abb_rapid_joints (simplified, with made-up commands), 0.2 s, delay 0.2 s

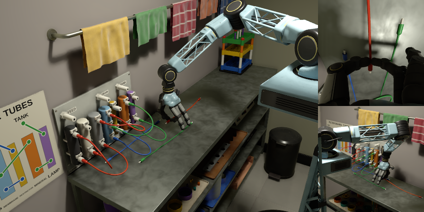R joints 28 83 55 97 -83 56 -122, 703 124 44, -5 0 -100, -99 -10 5, 0, tips 0 -14 158, 30 102 173, 0 10 160, -30 103 172. Torso joints 745. Base. Camera -221 1161 867, 62 -64 -46, -73 -68 -4
MoveAbsJ [27.8,82.7,55.3,96.6,-82.8,56.1,-122.0], v10, fine, tool0;
g_MoveTo 0.4;
Set_thumb [0.0,-14.1,157.8];
Set_index [30.3,102.1,173.0];
Set_middle [0.0,9.5,160.5];
Set_ring [-30.3,102.8,171.6];
Set_torso [745.0];
Set_base [0.0,0.0,0.0];

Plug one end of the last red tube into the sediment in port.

MoveAbsJ [29.4,75.9,57.8,108.7,-80.8,55.3,-100.8], v300, fine, tool0;
g_MoveTo 0.0;
Set_thumb [0.0,-8.1,154.8];
Set_index [30.3,94.7,175.8];
Set_middle [0.0,-0.4,154.5];
Set_ring [-30.3,95.1,175.8];
